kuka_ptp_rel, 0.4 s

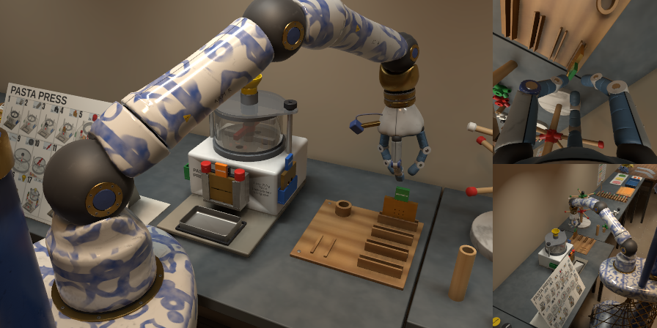R joints 41 57 3 56 -12 64 -21, 518 -436 144, -5 -16 -99, 97 -24 -1, 24, tips 0 -20 146, 17 10 146, -17 10 146. Torso joints 572. Base. Camera -419 -327 654, 85 21 -48, 23 -97 -2

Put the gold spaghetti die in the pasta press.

PTP_REL {A1 0.09, A2 0.72, A3 -0.13, A4 0.66, A5 -0.04, A6 -1.38, A7 0.10}
GRIP(23.7)
